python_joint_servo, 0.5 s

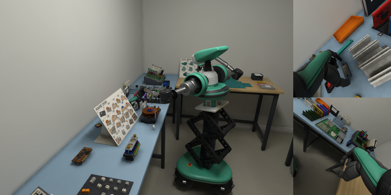R joints 127 113 -87 125 108 -85 -14, 334 -398 227, 0 0 -100, 87 50 0, 15, tips 15 26 124, 16 68 125, 6 44 75, -10 40 66, -21 39 60. L joints 57 82 -57 103 53 -61 57, 523 462 24, -1 0 -100, -88 -47 0, 47, tips 15 -4 124, 15 -89 125, 6 -43 74, -10 -40 66, -21 -39 59. Torso joints 233. Base. Camera -698 1517 762, 66 -66 -37, -71 -70 -2
right.servo_j([2.220, 1.970, -1.519, 2.175, 1.887, -1.488, -0.242])
right.gripper.move(0.015)
right.move_thumb(0.015, 0.026, 0.124)
right.move_index(0.016, 0.068, 0.125)
right.move_middle(0.006, 0.044, 0.075)
right.move_ring(-0.010, 0.040, 0.066)
right.move_little(-0.021, 0.039, 0.060)
left.servo_j([0.992, 1.435, -0.996, 1.797, 0.918, -1.061, 0.996])
left.gripper.move(0.047)
left.move_thumb(0.015, -0.004, 0.124)
left.move_index(0.015, -0.089, 0.125)
left.move_middle(0.006, -0.043, 0.074)
left.move_ring(-0.010, -0.040, 0.066)
left.move_little(-0.021, -0.039, 0.059)
torso.move(0.233)
base.move(0.000, 0.000, 0.000)

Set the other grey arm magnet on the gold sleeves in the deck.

right.servo_j([2.219, 1.967, -1.521, 2.175, 1.885, -1.486, -0.239])
right.gripper.move(0.014)
right.move_index(0.015, 0.067, 0.125)
right.move_middle(0.007, 0.043, 0.074)
left.servo_j([0.983, 1.422, -1.023, 1.780, 0.895, -1.031, 1.014])
left.gripper.move(0.046)
left.move_thumb(0.015, -0.005, 0.124)
left.move_index(0.015, -0.090, 0.125)
left.move_ring(-0.010, -0.040, 0.065)
